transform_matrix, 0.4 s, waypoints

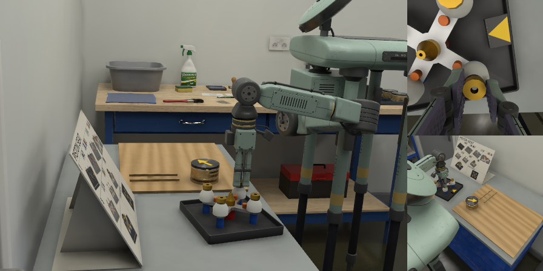R 520 367 955, 0 0 -100, -3 -100 0, 24. Base. Camera 874 1636 1415, -18 -95 -25, -98 18 5
matrix: 0.999 -0.034 -0.003 0.520 -0.034 -0.999 -0.001 0.367 -0.003 0.001 -1.000 0.955; gripper: 0.024
base: 0.000 0.000 0.000

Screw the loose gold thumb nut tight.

matrix: 0.600 -0.800 -0.003 0.520 -0.800 -0.600 -0.001 0.367 0.000 0.003 -1.000 0.955; gripper: 0.018
